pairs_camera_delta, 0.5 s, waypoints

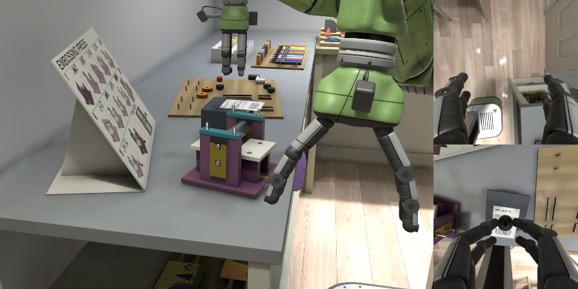R 43 -189 1196, 0 93 37, 10 -37 93, 21, tips 18 -19 147, 18 19 147, -18 25 147, -18 -25 147. L 139 65 549, -13 98 16, -96 -17 24, 126, tips 18 74 147, 18 -74 147, -18 -74 147, -18 74 147. Base. Camera 1229, 0 -93 -36

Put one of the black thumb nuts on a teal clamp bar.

R: position x=-24 y=+45 z=-138 rotation rx=-0.2 ry=-31.3 rz=-12.5 grip=-14 thumb thumb_x=+0 thumb_y=+6 thumb_z=-2 index index_x=+0 index_y=-8 index_z=-2 middle middle_x=+0 middle_y=+0 middle_z=+0 ring ring_x=+0 ring_y=+0 ring_z=+0 | L: position x=+0 y=+0 z=+0 | base forward=+0 left=+0 turn_left=+0.0
